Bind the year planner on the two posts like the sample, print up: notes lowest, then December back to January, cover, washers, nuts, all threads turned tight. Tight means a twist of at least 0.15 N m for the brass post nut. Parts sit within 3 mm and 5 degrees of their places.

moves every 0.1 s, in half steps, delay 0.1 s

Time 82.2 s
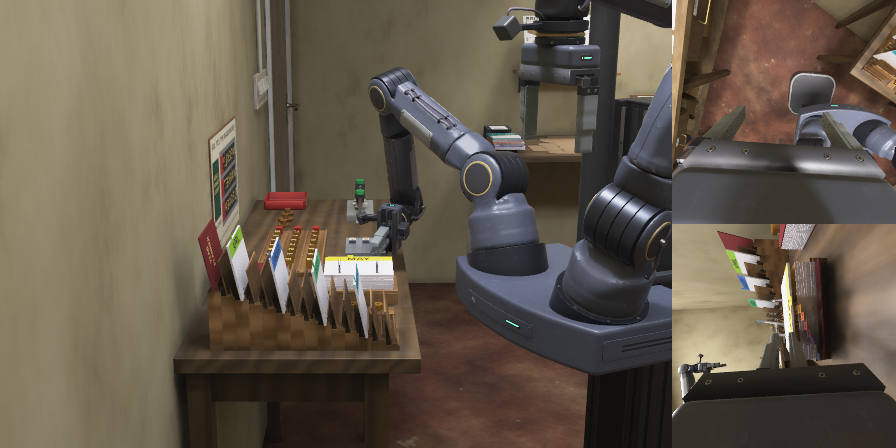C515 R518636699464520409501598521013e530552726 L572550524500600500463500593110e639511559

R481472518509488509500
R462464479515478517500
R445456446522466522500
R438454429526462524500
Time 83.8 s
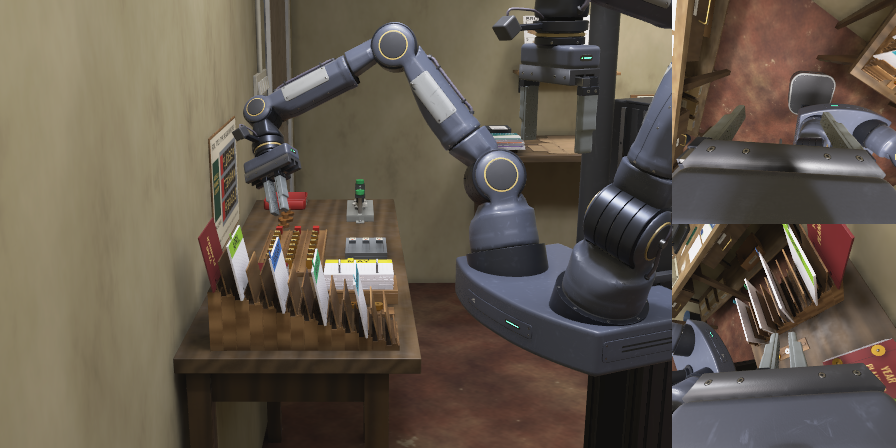C515 R467604653518577439413542527013e529526688 L572550524500600500463500593110e639511559

R430464434526462526500
R432470435524464526500
R449490442520472520500
R468516453513480515500e476522448
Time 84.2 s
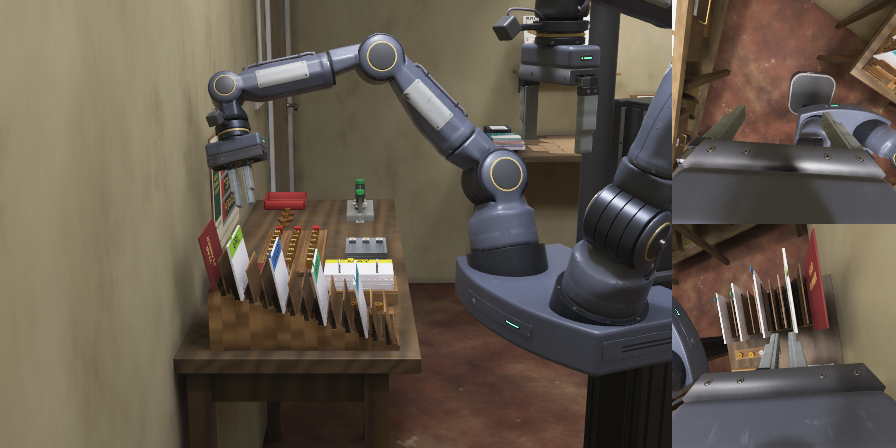C515 R452597639516590460403521508013e520531676 L572550524500600500463500593110e639511559

R491540465507490507500
R506554473
R512552481
R511540487
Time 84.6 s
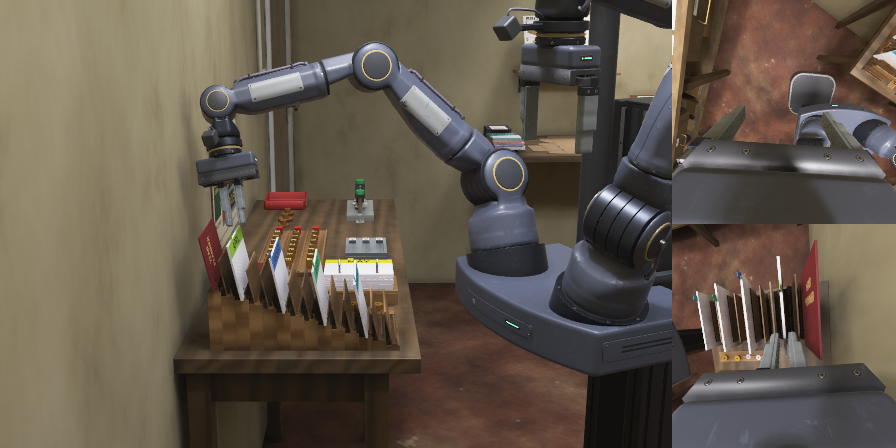C515 R450606632515593465401517502013e517534668 L572550524500600500463500593110e639511559

R507522493
hold
hold
hold
hold
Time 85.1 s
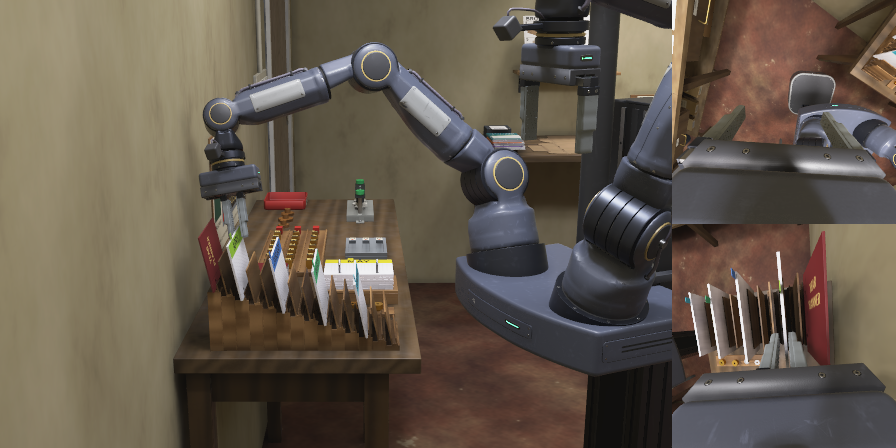C515 R451611630515593465401517502013e516534667 L572550524500600500463500593110e639511559

R504498500500500500487
hold
hold
R502498502
hold
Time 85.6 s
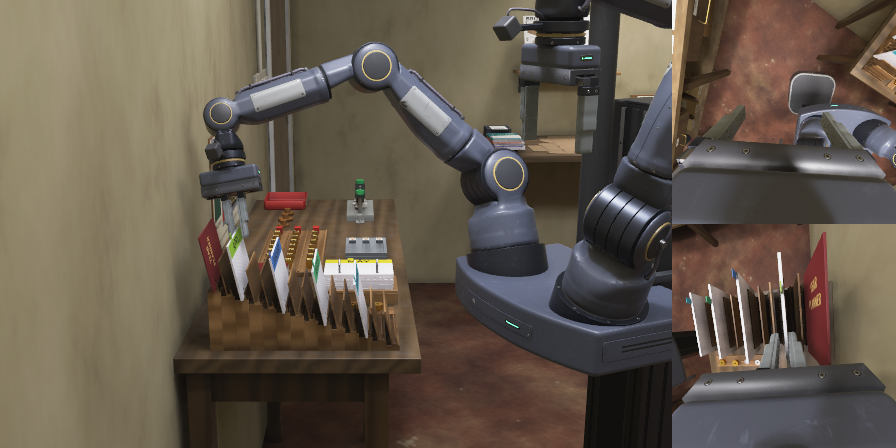C515 R452611630515593465401517502007e516534667 L572550524500600500463500593110e639511559

hold
R502494504
R497472516494502501500
R493444535484502501500
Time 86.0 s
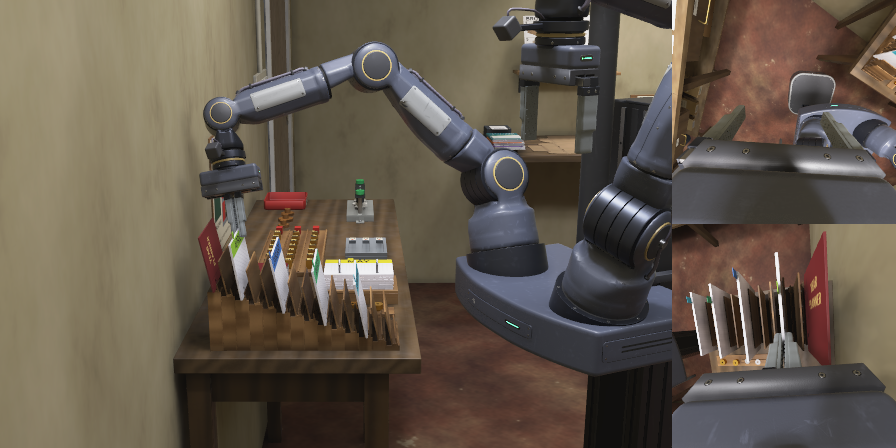C515 R452610630515592465401517502003e517534668 L572550524500600500463500593110e639511559

R491418557470504503500
R490406573460508501500
R493404581454510500500
R503418580453512496500
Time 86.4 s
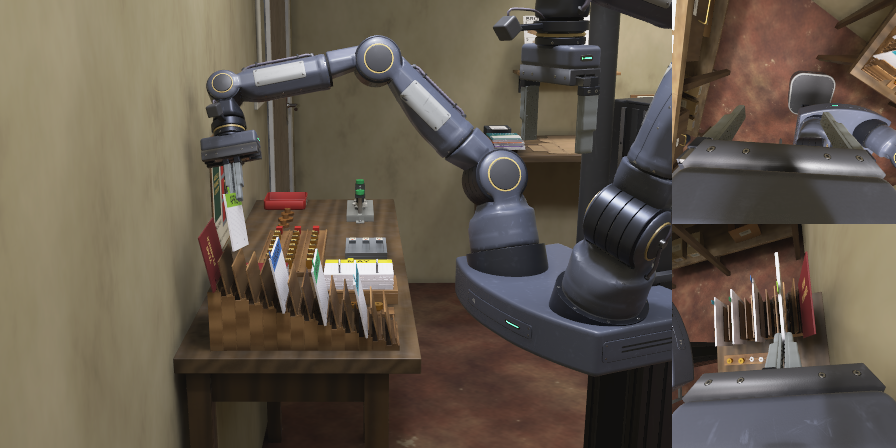C515 R449592643512582444401516503003e519532679 L572550524500600500463500593110e639511559

R528458568461520485500
R555496558468528475500
R576528548473532468500
R586544545477534464500
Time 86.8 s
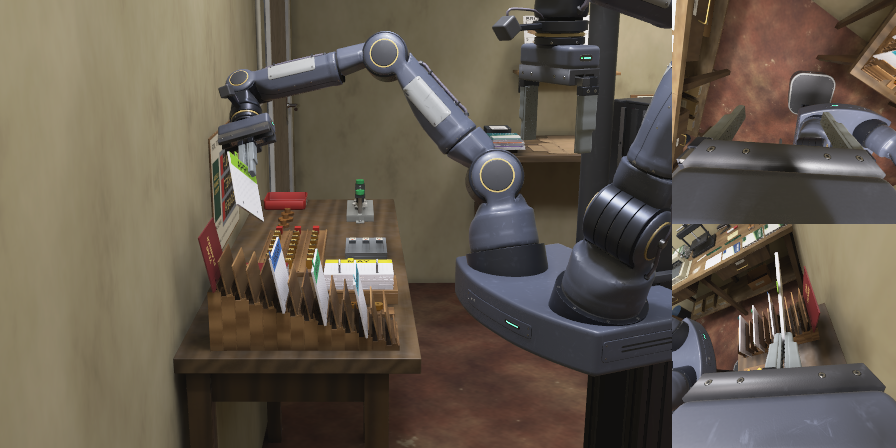C515 R456586657509562422406530513003e525530693 L572550524500600500463500593110e639511559

R586550543479534462500
R588552545479534462500
R586550545479534462500
R584550543479534462500e519496516
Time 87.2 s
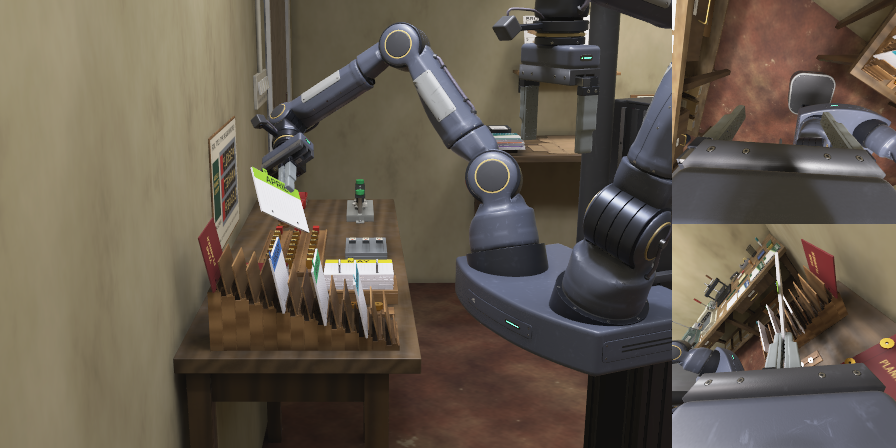C515 R475597667502546411424558528003e535526700 L572550524500600500463500593110e639511559

R584552545479534462500
R584550545479534464500
R584552547479534464500
R584550547479534464500
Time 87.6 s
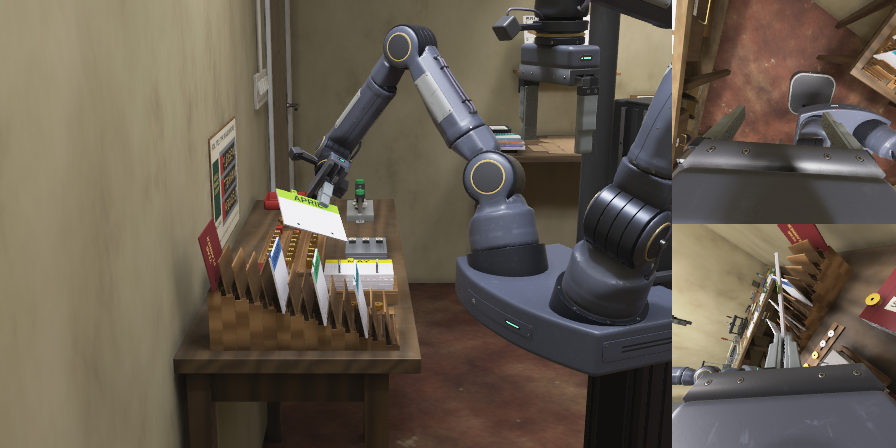C515 R492608677488532406452581534003e538526705 L572550524500600500463500593110e639511559

R582550547479532464500
R582552547479534462500
R576552544479532466500
R567550538481528469500
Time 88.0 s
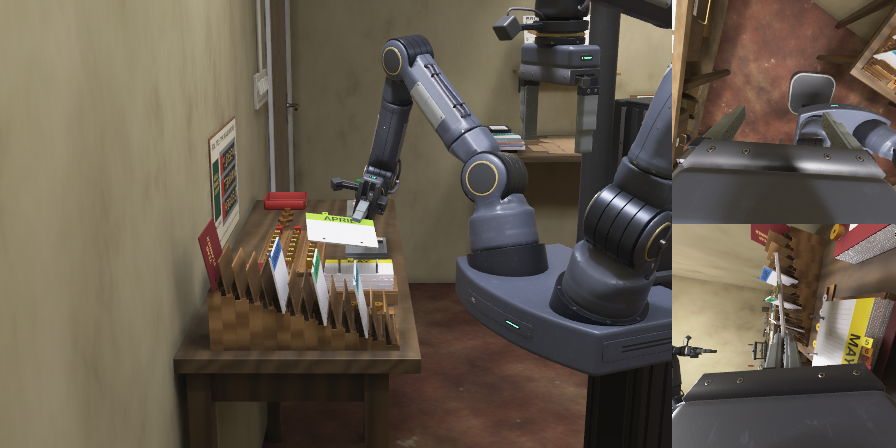C515 R510620687472523407485595528003e537533713 L572550524500600500463500593110e639511559

R546542526488518479500
R523532512495508490500
R508518503498502496500
hold
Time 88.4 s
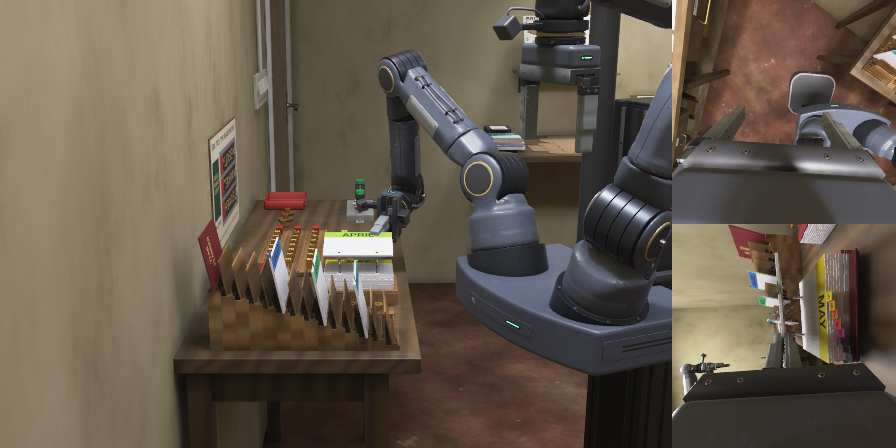C515 R518628692463519409501598521003e535542721 L572550524500600500463500593110e639511559

hold
hold
R502502500
R502506500
R502512500
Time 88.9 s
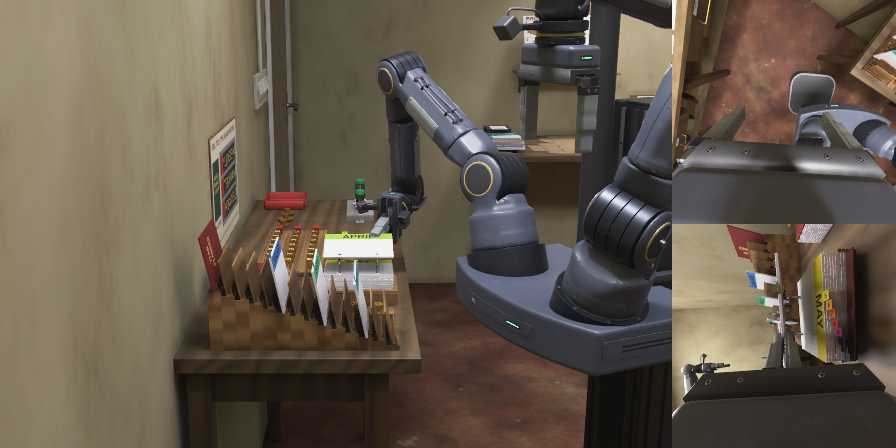C515 R518629692463519409501598520003e535543722 L572550524500600500463500593110e639511559

R502516498
R502518498
R502518500
R502510500
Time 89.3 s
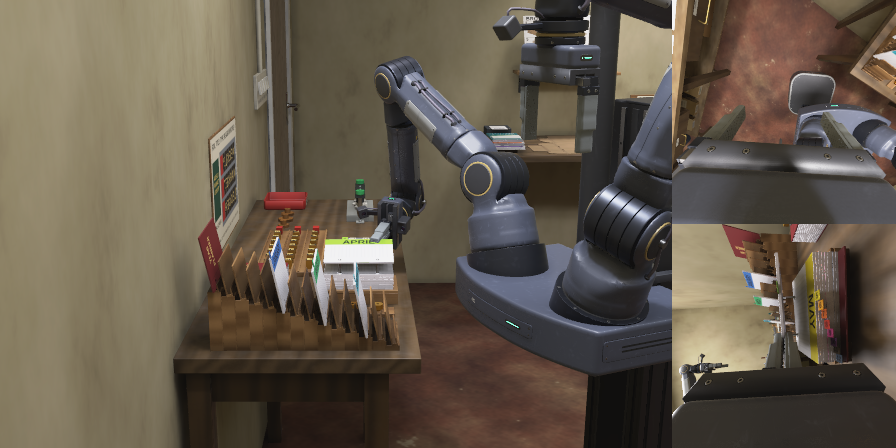C515 R518632692463519409501598520003e533546724 L572550524500600500463500593110e639511559

hold
hold
R502512500
R502522500500500500510
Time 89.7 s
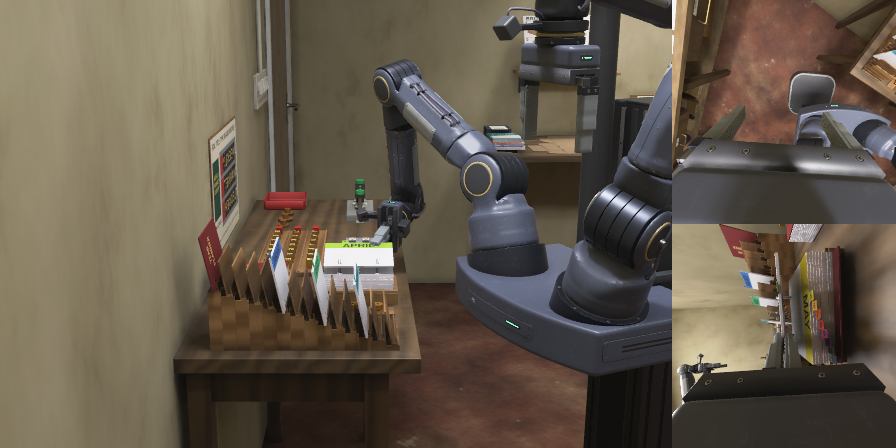C515 R518634692463519409501598520003e533547724 L572550524500600500463500593110e639511559

R502516500
hold
R502500498
hold
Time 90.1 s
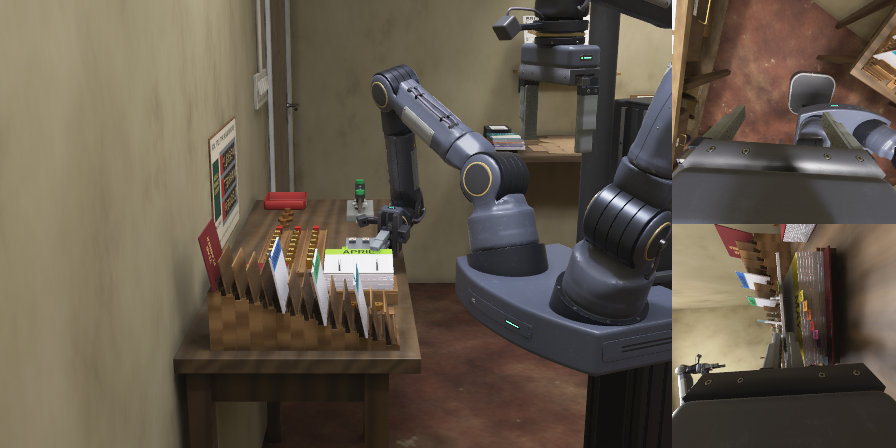C515 R518637692463519409501598520013e531550726 L572550524500600500463500593110e639511559

hold
R500498504
R502492528
R503488554
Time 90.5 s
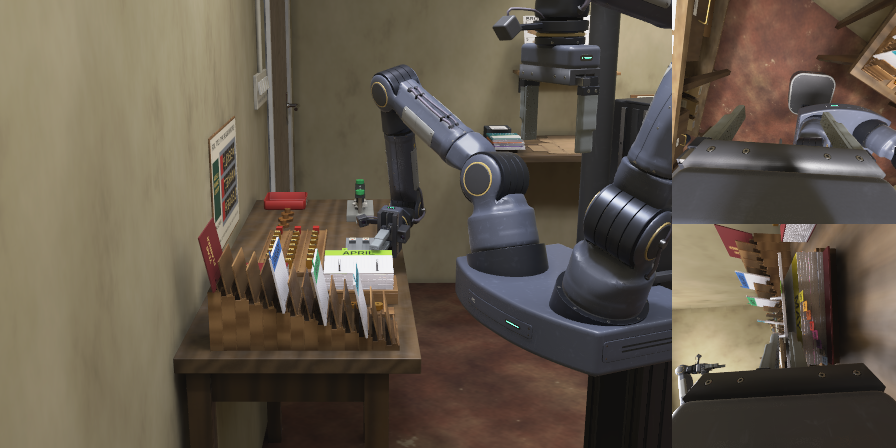C515 R518637692464519409501598520013e531550726 L572550524500600500463500593110e639511559

R503484562
R500482552502496502500
R493478517511486509500e497480484
R484472479517476517500
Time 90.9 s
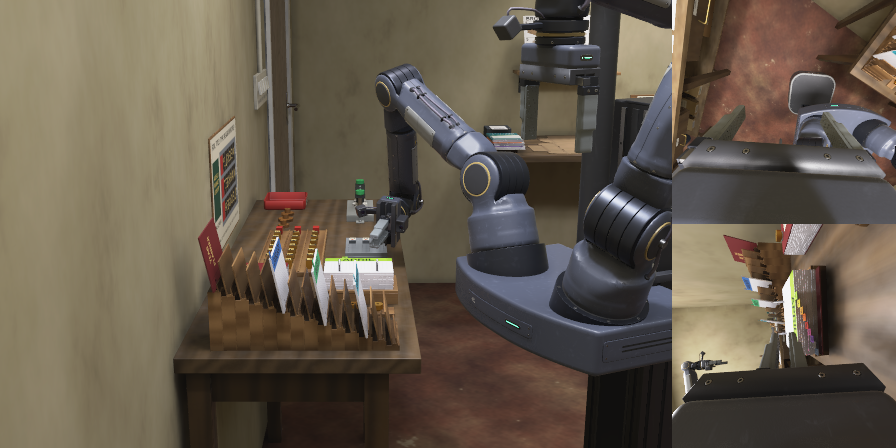C515 R518633704466521408499598522013e534550727 L572550524500600500463500593110e639511559

R477468446522468522500
R474466428526462524500
R473464422528460526500
R471464422526460526500
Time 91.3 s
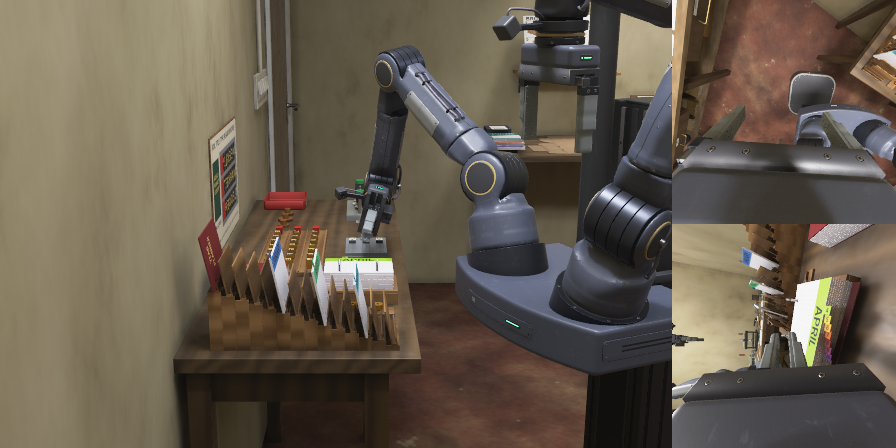C515 R513627692484533407477591536013e533539717 L572550524500600500463500593110e639511559

R472466424526460528500
R472468428526460526500
R470470426528460526500
R470472426528460526500
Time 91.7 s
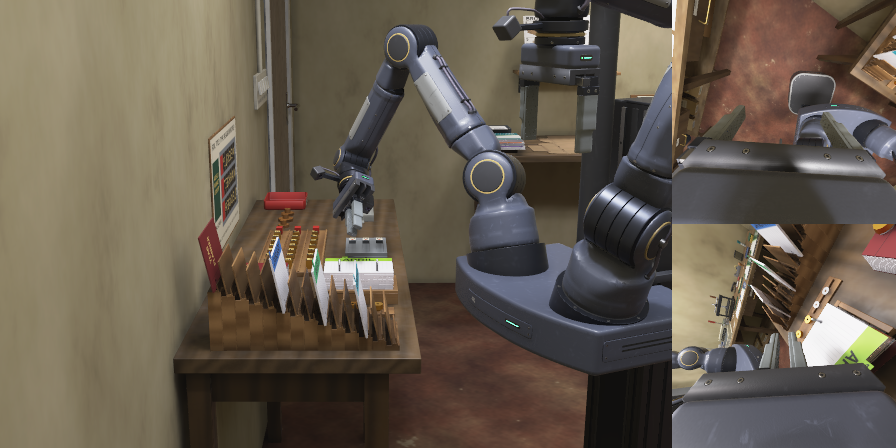C515 R506620676504550413448575541013e538526705 L572550524500600500463500593110e639511559

R470474428526460528500
R468476428526460528500
R468476428526460526500
R466476429526460526500
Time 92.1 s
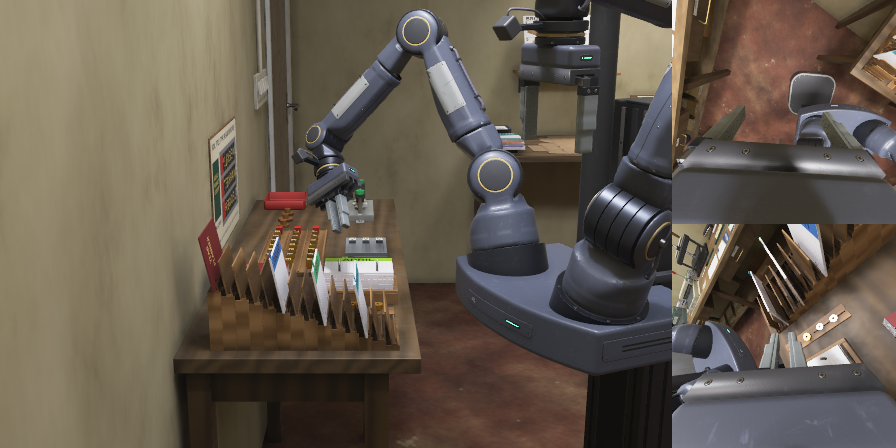C515 R499615660516568429423554534013e544519697 L572550524500600500463500593110e639511559

R466478431526462526500
R466478433526462526500
R466476433526462528500
R468480432526464526500
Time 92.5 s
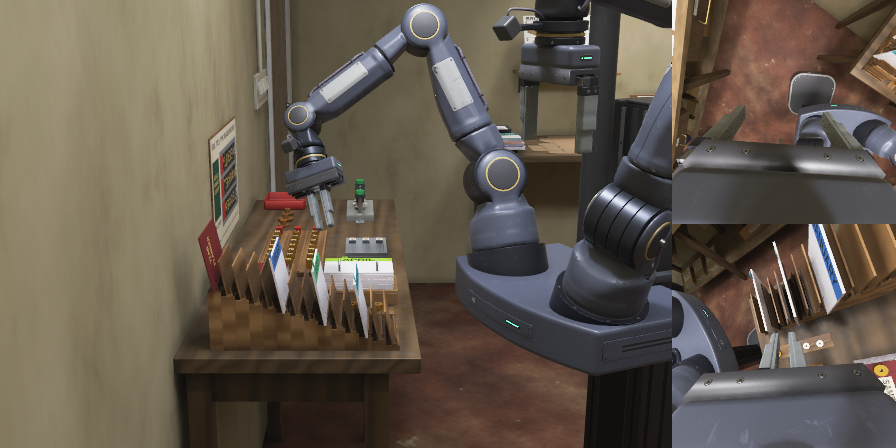C515 R491610645520584449407533518013e543517691 L572550524500600500463500593110e639511559

R477498440520470520500
R488522451513480513500
R501546466507490507500
R510558475
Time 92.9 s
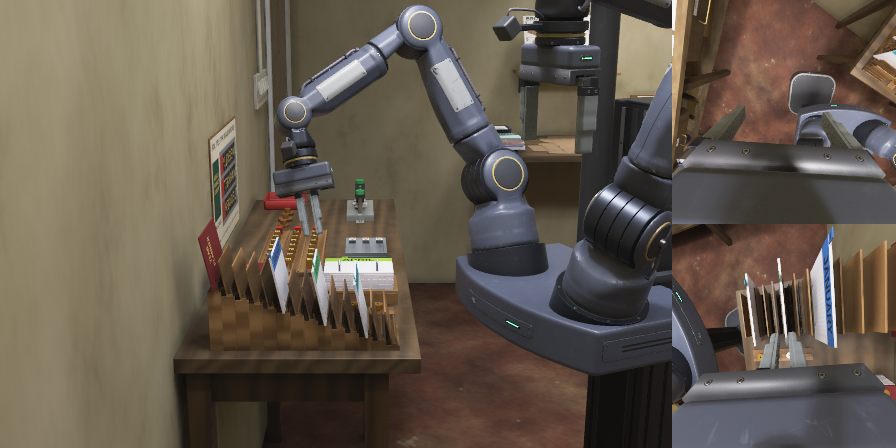C515 R487612633516592465402518503013e539518684 L572550524500600500463500593110e639511559

R513554483
R511538487
R507522493
R504506498
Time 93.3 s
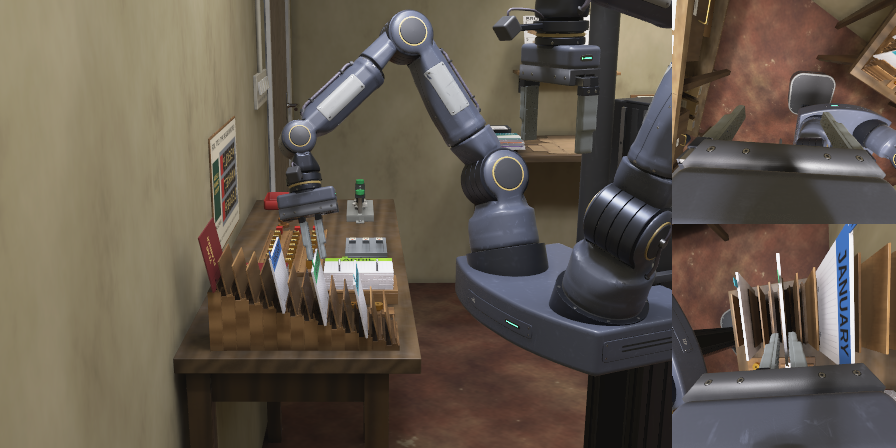C515 R489622629516592465402518502013e534520681 L572550524500600500463500593110e639511559

hold
hold
R502498502500500500487
hold
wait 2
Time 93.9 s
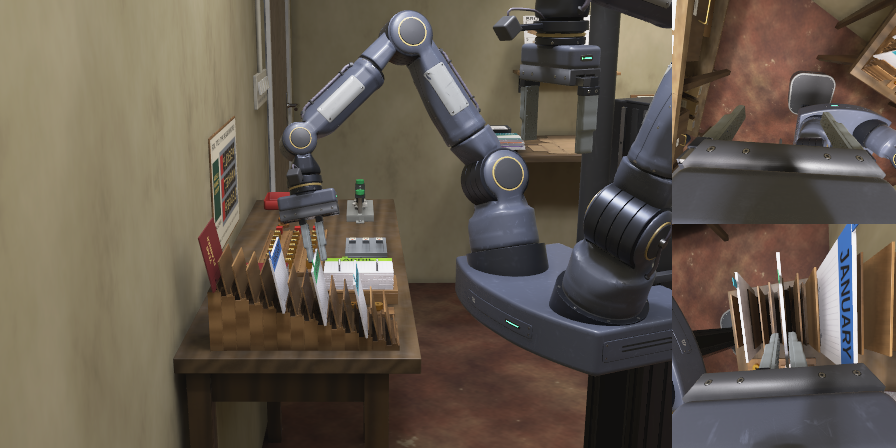C515 R489623629516592465402518502013e534521681 L572550524500600500463500593110e639511559

hold
hold
R499486510496500500500
R494460525490502501500
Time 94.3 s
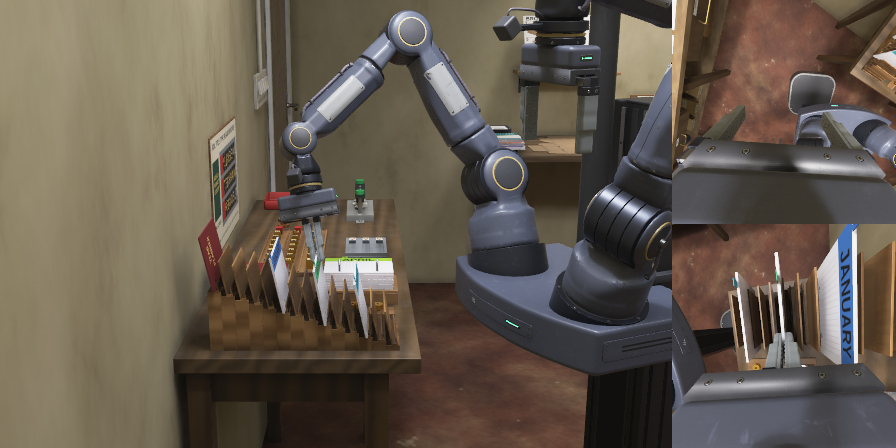C515 R489622629516592465402518502003e534521681 L572550524500600500463500593110e639511559

R490432543478504500500
R487412563466506501500
R488404577458510500500
R491406581454512498500
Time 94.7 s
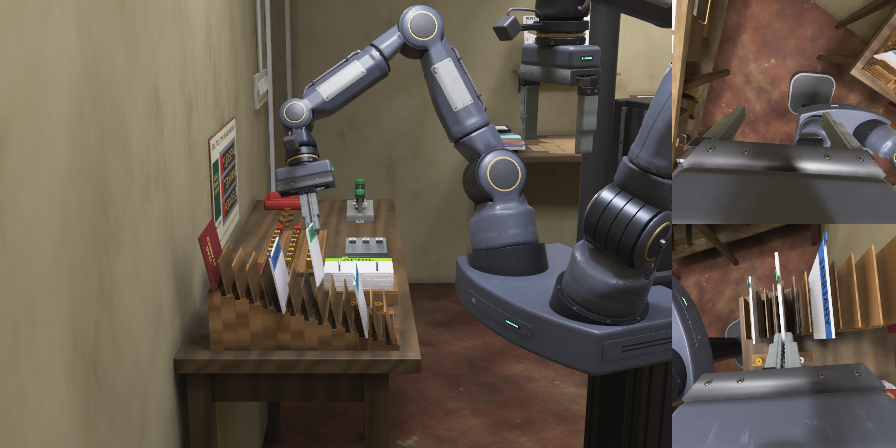C515 R486607640514584448402518502003e541518689 L572550524500600500463500593110e639511559

R500432574457516492500
R517472563464524483500
R531504554472530472500
R540524547477534466500
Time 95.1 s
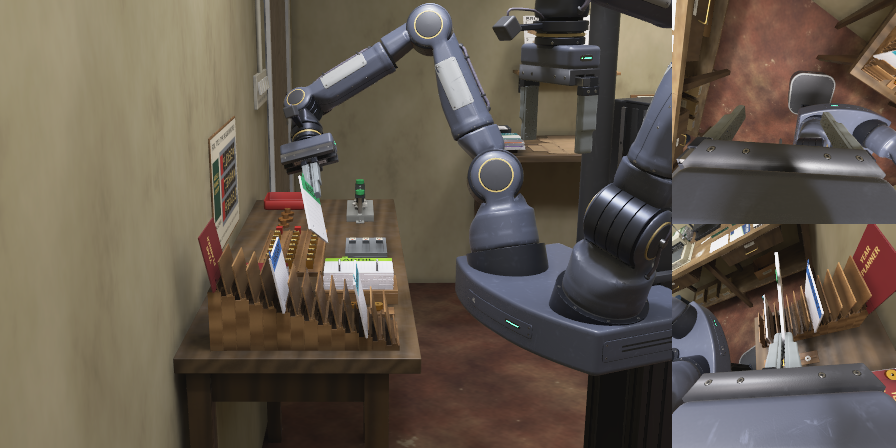C515 R488596655510564424405528511003e548517696 L572550524500600500463500593110e639511559

R544534542479534464500
R544538544479534464500
R544538546479534462500
R542536545479534462500
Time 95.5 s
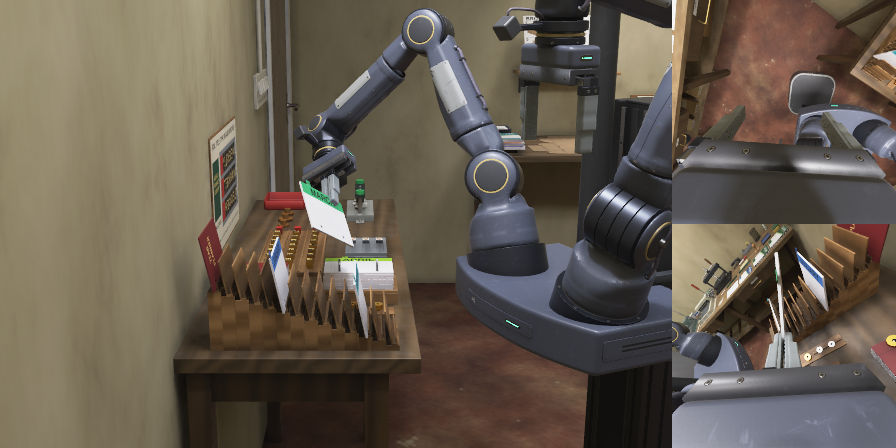C515 R496604665504549413421555527003e547519700 L572550524500600500463500593110e639511559

R542536547479536462500
R542536545479534464500
R542538547479536464500e472532526
R540538547479534464500
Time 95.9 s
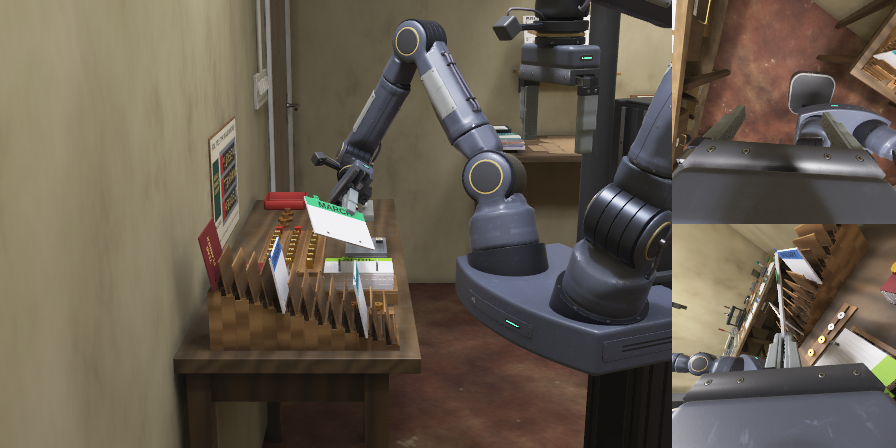C515 R505612675492534406449579533003e543524706 L572550524500600500463500593110e639511559

R540538547479534464500
R540538549479536464500
R538538549479534466500
R536538543479530468500
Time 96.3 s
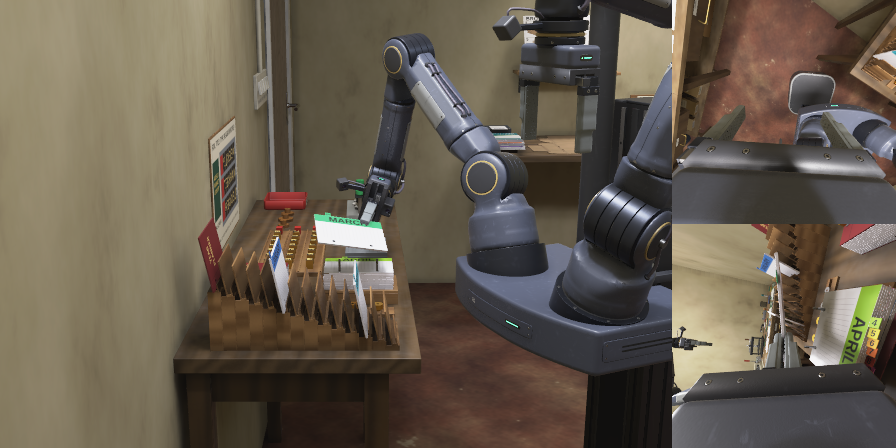C515 R513620685474524406481594529003e538532713 L572550524500600500463500593110e639511559

R529536534484524473500
R518532521491514485500
R509522507498506494500
R504510502
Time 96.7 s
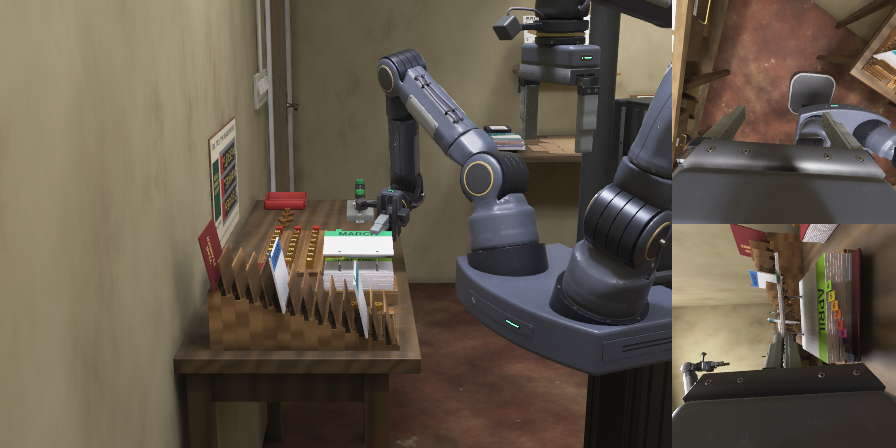C515 R518628692464519409500598521003e535541721 L572550524500600500463500593110e639511559

R502502500
hold
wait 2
R502502500
R502506500
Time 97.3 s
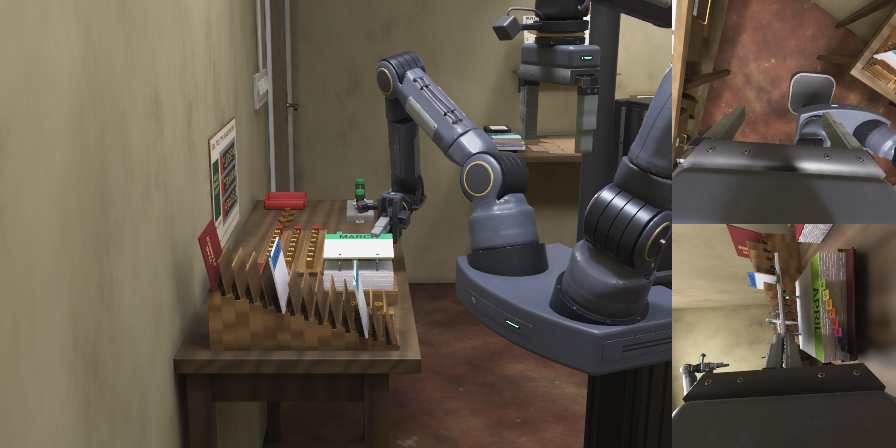C515 R518628692464520409501598521003e534543722 L572550524500600500463500593110e639511559

R502512500
R502516500
R502518498
R502518498
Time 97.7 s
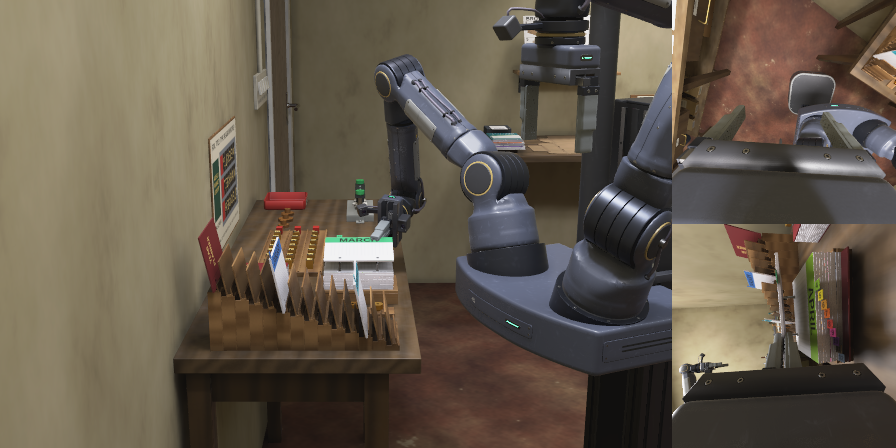C515 R518631692464519409500598521003e533545723 L572550524500600500463500593110e639511559

R502510500
R502502500500500498500
hold
hold
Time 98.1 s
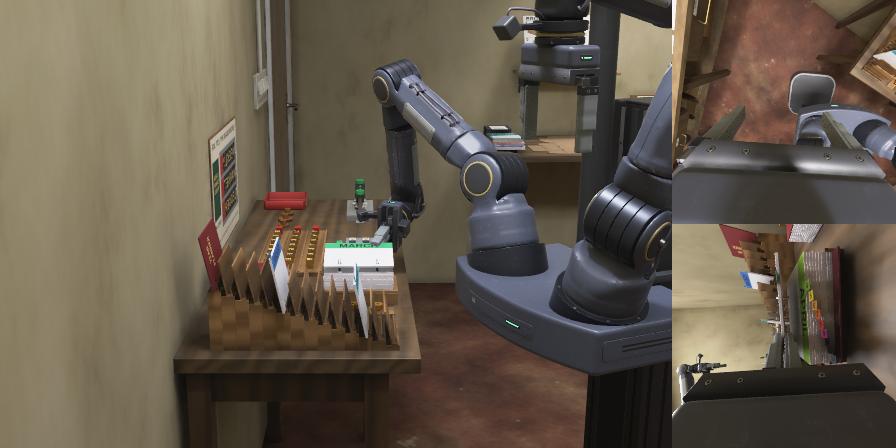C515 R518634692464520409501598521003e532547724 L572550524500600500463500593110e639511559

R502508500
R502516500500500502510
R502512498
R502502500500500500500
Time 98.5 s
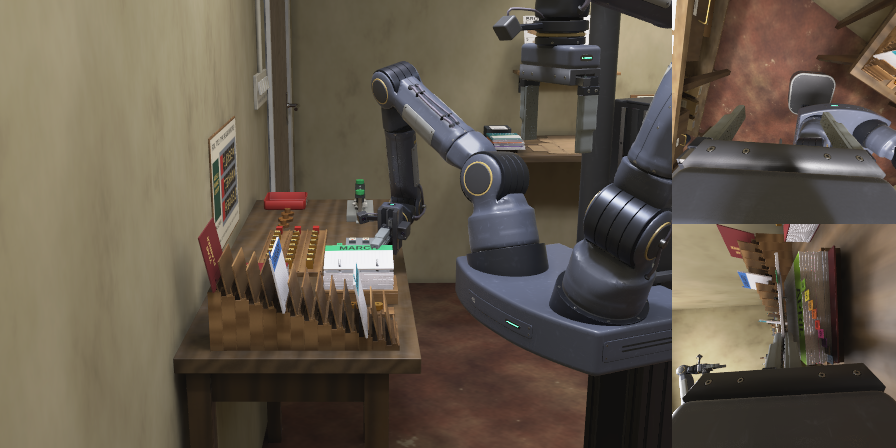C515 R518635692463520409501598521003e532549725 L572550524500600500463500593110e639511559

hold
R500498504
R502492528
R502488552
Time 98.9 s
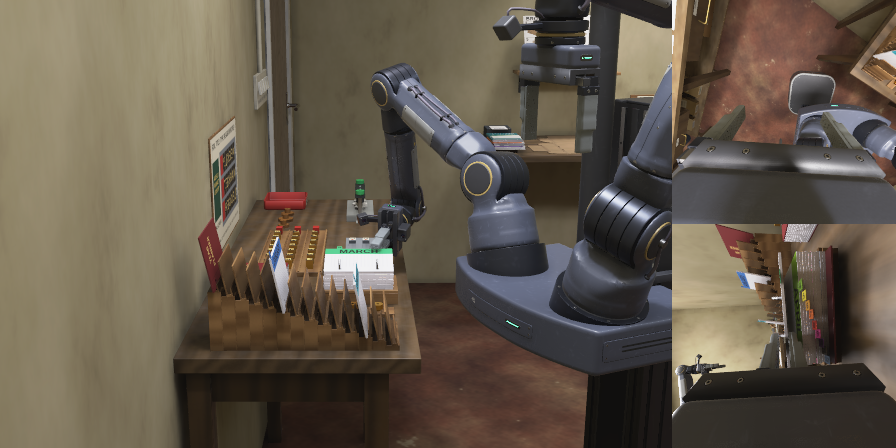C515 R518636692463520409501598521013e531549725 L572550524500600500463500593110e639511559

R503484562
R502484552502496502500
R500480518509486509500
R496476478517476517500
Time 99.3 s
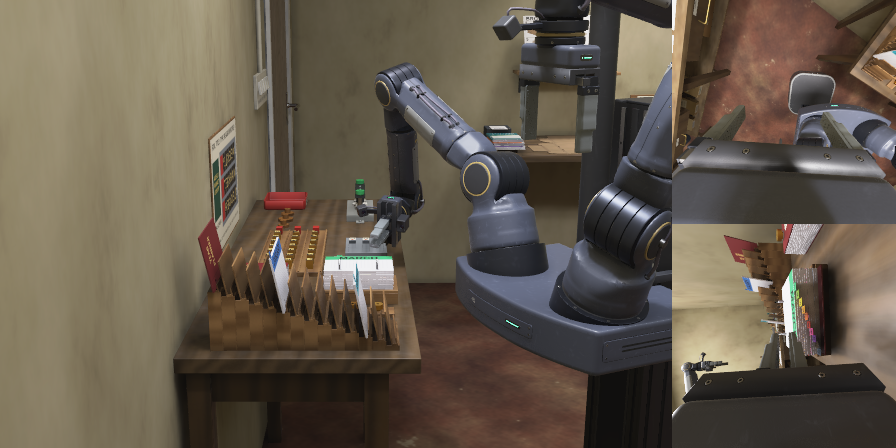C515 R518633704464520409500598521013e534549727 L572550524500600500463500593110e639511559

R493474444524468522500
R492472428526462524500
R491472422526460526500
R491472422526460528500
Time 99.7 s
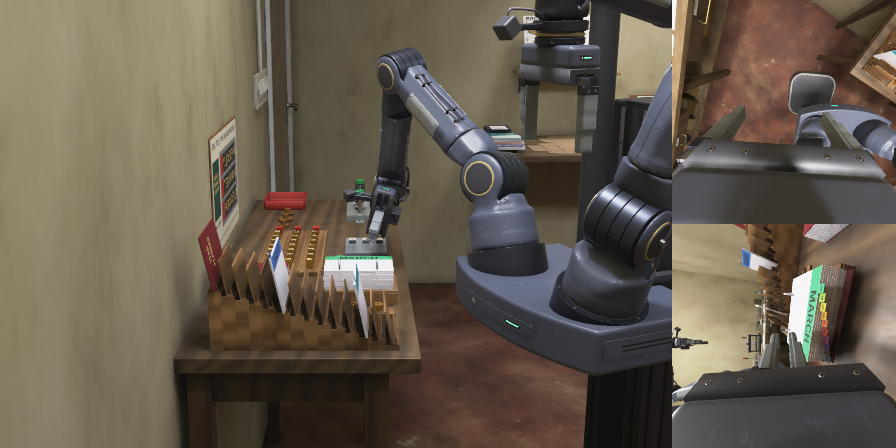C515 R517628695481531407480592534013e535539718 L572550524500600500463500593110e639511559

R492474424526460526500
R490474425528460526500
R488478427528460526500
R488480429526460526500
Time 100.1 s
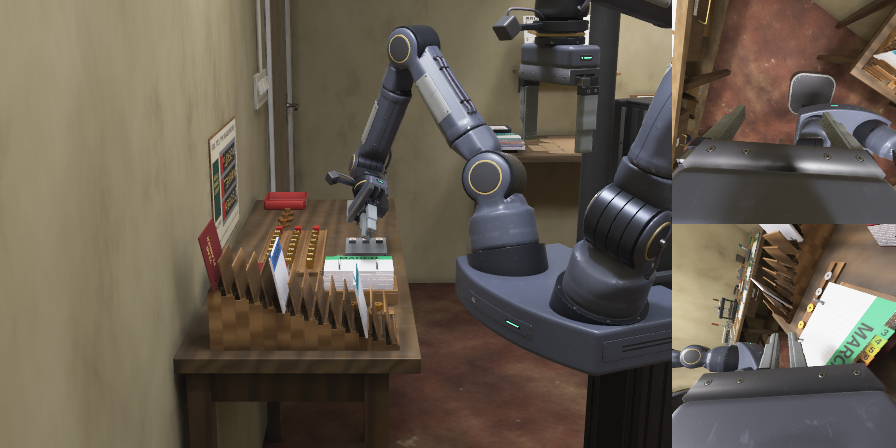C515 R514622678502548412451577541013e541525706 L572550524500600500463500593110e639511559

R488482429526460526500
R488482429526460526500
R486482429526462526500
R486484427526462528500
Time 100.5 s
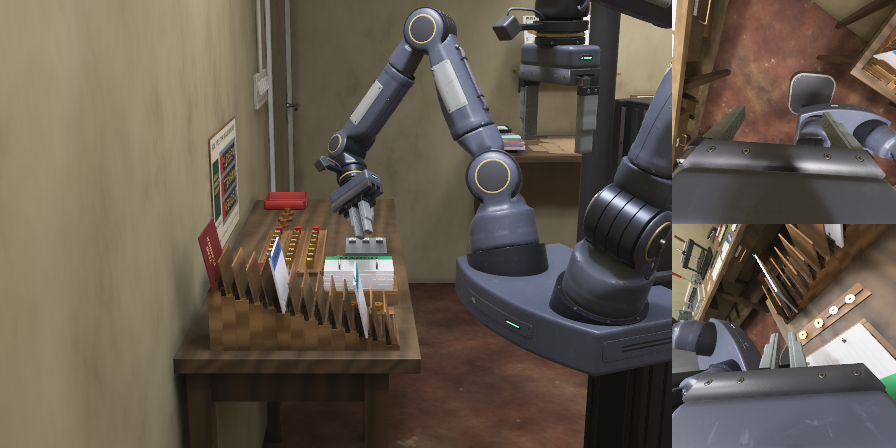C515 R511619662515566426426557536013e549518698 L572550524500600500463500593110e639511559

R486484427526460528500
R484484431528460526500
R482482431528460526500
R484486433524464526500
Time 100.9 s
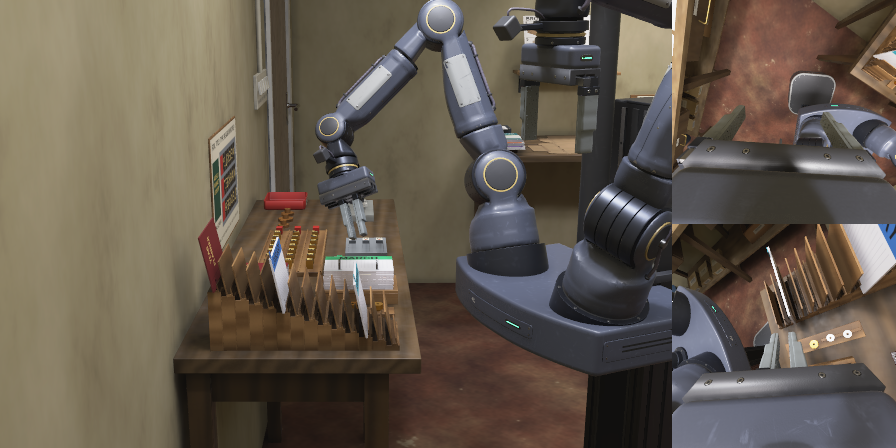C515 R508616647520582447409535520013e552515694 L572550524500600500463500593110e639511559

R491506443518472519500
R498528454513480513500
R505546465507490507500
R512556475
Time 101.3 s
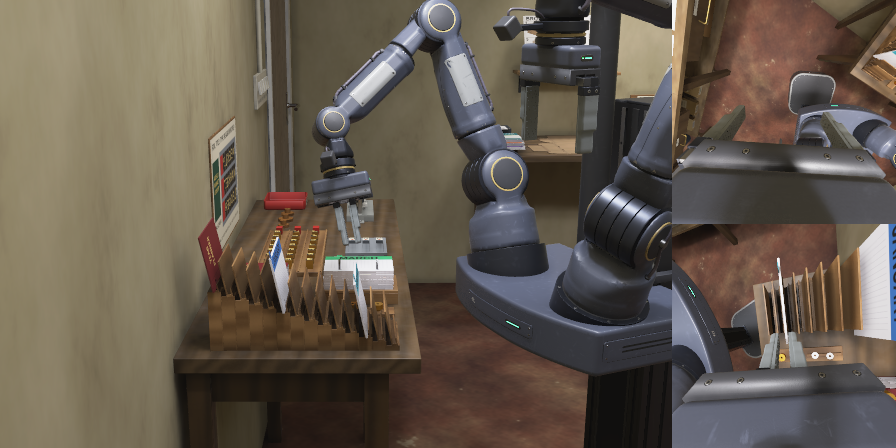C515 R505617634517592464402519503013e548515688 L572550524500600500463500593110e639511559

R512554481500500500500
R511540487
R507520493
hold
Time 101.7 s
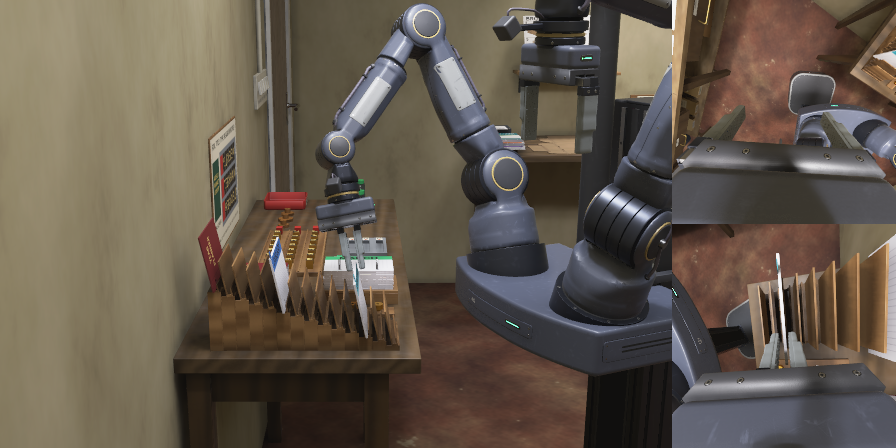C515 R507628629517592465402518502013e540518685 L572550524500600500463500593110e639511559

hold
hold
R502498500500500500487
hold
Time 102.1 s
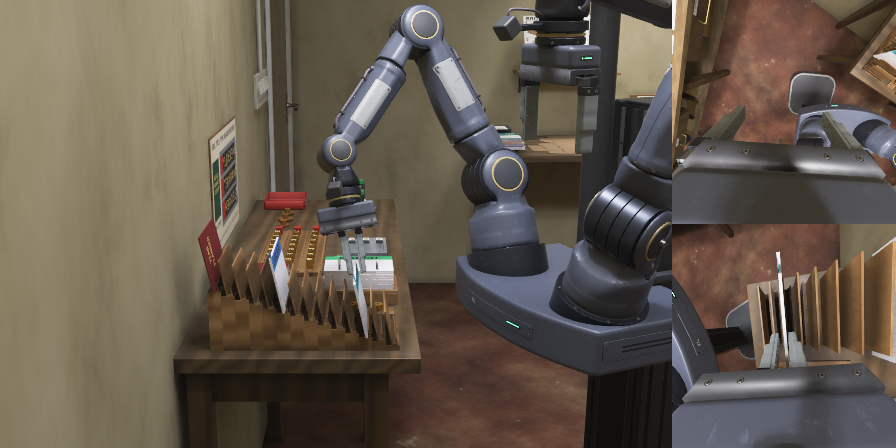C515 R508629629516592465402518502013e539518684 L572550524500600500463500593110e639511559

hold
hold
R500496504
R497474516494502501500
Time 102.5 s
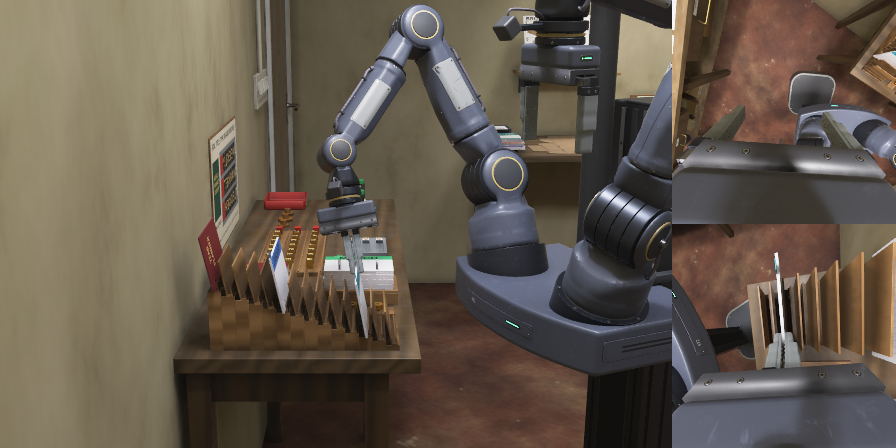C515 R508628629516592465402518502003e539518684 L572550524500600500463500593110e639511559

R493446535484504501500
R489420557470506501500
R486408573460508501500
R487404579456510500500
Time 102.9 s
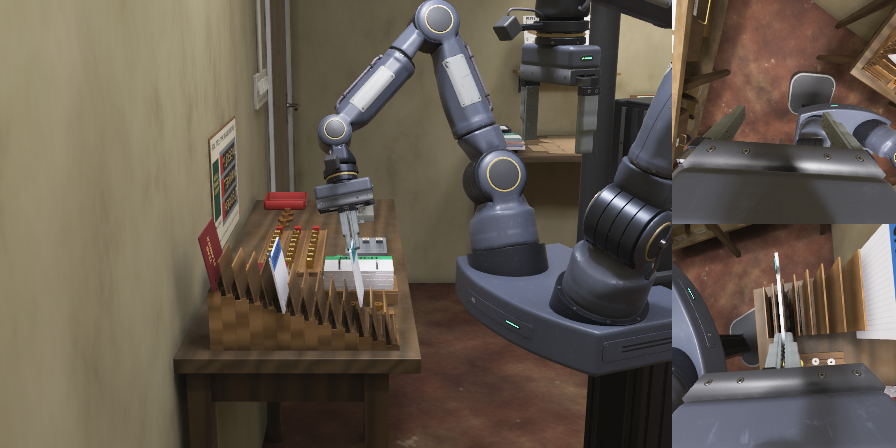C515 R506616638515586451402518503003e549515691 L572550524500600500463500593110e639511559

R490414577455512496500
R500450566461520487500
R509484559468528477500
R516512551473532468500
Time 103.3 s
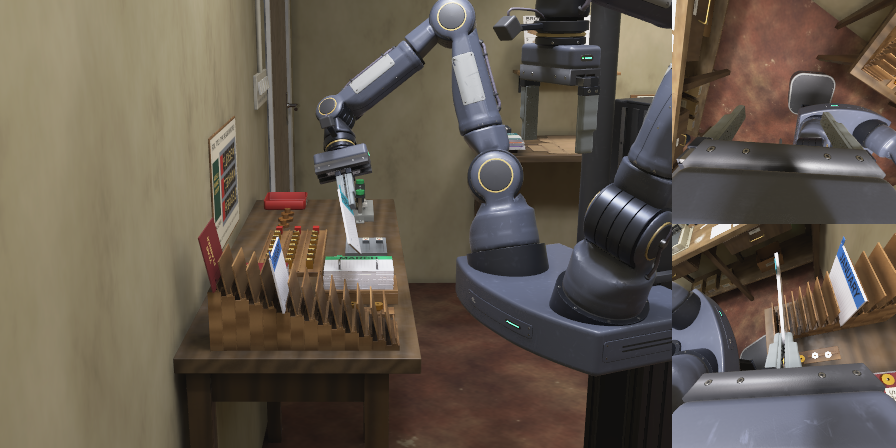C515 R504601653511566426404525509003e559514696 L572550524500600500463500593110e639511559

R520526546477534464500
R522530544479534462500
R522530544481534463500
R520530546481534463500e459522515
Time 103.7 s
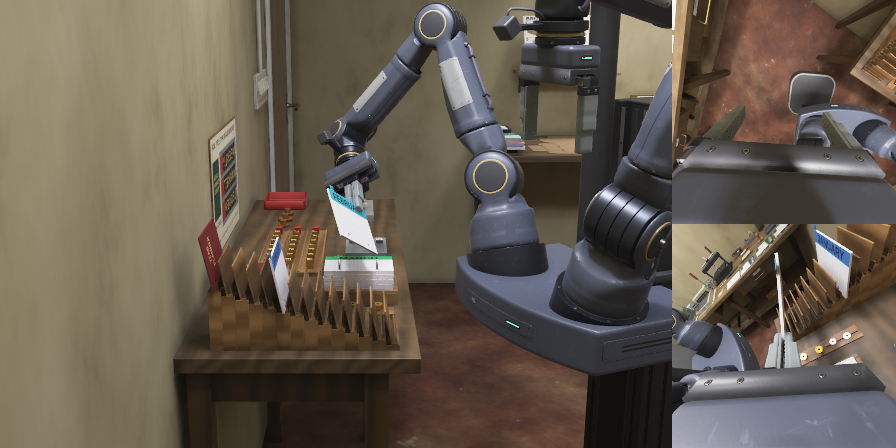C515 R508607664506550414419553525003e553516699 L572550524500600500463500593110e639511559

R520528544479534464500
R520528544479534464500
R520530548479536462500
R520532548477536462500
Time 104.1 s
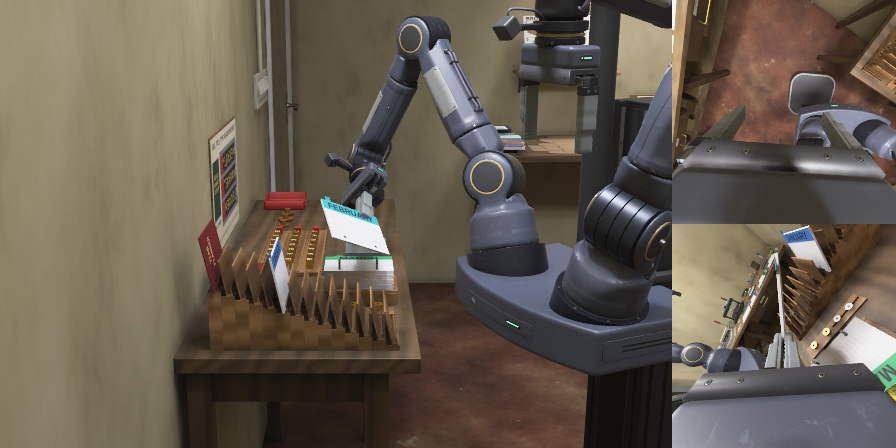C515 R512613673494536407444576533003e545522704 L572550524500600500463500593110e639511559

R518532549477536464500
R518530549479534464500
R518530547479534464500
R518532545481532465500
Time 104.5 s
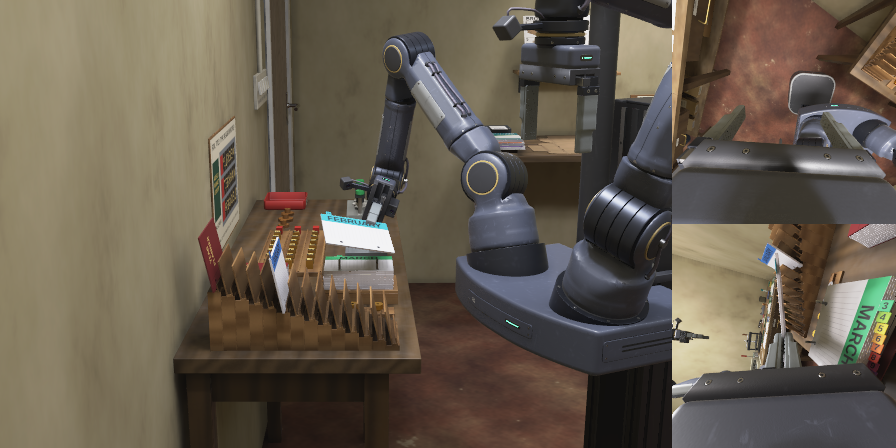C515 R516620684477524406477593530003e538531712 L572550524500600500463500593110e639511559

R514532541484528471500
R510530527488520481500
R507526513493510491500
R502514504
